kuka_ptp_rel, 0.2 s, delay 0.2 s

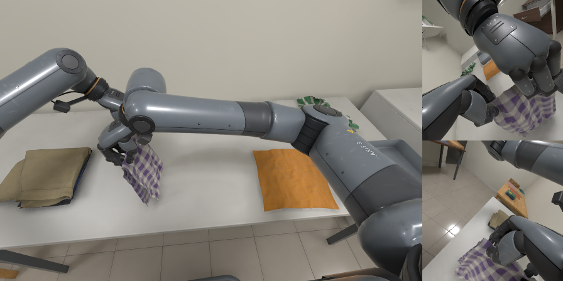R joints 71 25 -62 107 75 -66 2, 439 180 1086, 0 -2 -100, 2 100 -2, 1, tips 18 42 122, 25 59 125, 6 59 125, -13 53 121. L joints 53 66 -42 102 110 -76 -50, 550 174 1085, 0 1 -100, 4 100 1, 1, tips 17 -42 122, 25 -59 124, 6 -59 125, -13 -52 121. Torso joints 736. Base. Head -7 49. Camera 128 -10 1488, 66 -8 -75, -12 -99 0

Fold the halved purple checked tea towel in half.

R: PTP_REL {A1 -2.59, A2 1.90, A3 -0.69, A4 1.94, A5 -1.42, A6 1.83, A7 -0.79}
R: GRIP(0.0)
L: PTP_REL {A1 0.29, A2 -1.28, A3 -2.06, A4 0.40, A5 -2.06, A6 1.31, A7 1.12}
L: GRIP(0.0)
